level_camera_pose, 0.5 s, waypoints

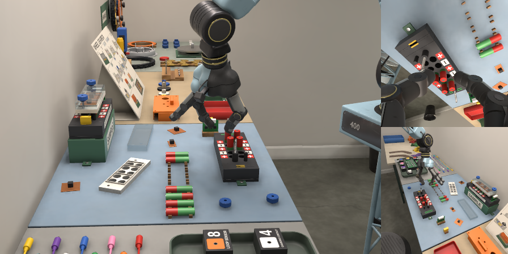R 75 417 1147, 10 95 28, -86 -6 50, 30, tips 0 -27 176, 30 119 162, 0 26 178, -30 117 164. Camera 558, 0 35 94, 100 0 0
R519604537510595528414494550030t500500500i500500500m500500500r500500500

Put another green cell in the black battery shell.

R498615513497600508401496511072t500478500i500506495m500521500r500508493
